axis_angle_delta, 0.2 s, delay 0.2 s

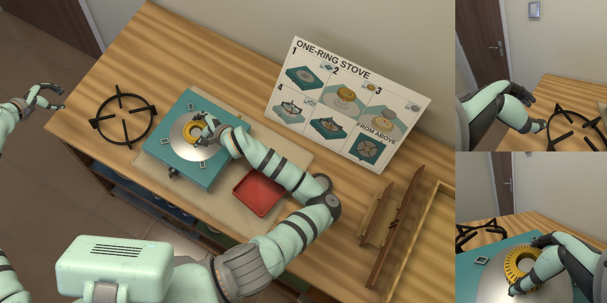R 525 -247 104, 17 62 -77, 96 -27 -1, 73, tips 12 -5 105, 18 79 105, 4 81 105. L 705 106 196, -5 -70 -71, -100 7 0, 36, tips 13 -15 105, 18 -63 106, 3 -64 105. Base. Camera -35 -167 1340, 35 -11 -93, -31 -95 0

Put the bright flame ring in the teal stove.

right position: 0.0 0.0 -0.5; rotation: 0.42 0.91 0.02 0.5; gripper: 5.8; thumb: 0.1 3.0 0.1; index: 0.0 -2.2 -0.1; middle: 0.0 -1.4 -0.1
left position: 0.0 0.0 0.0; rotation: -0.98 0.13 -0.12 0.1; gripper: 3.6; thumb: 0.0 0.0 0.0; index: 0.0 0.0 0.0; middle: 0.1 0.1 0.0
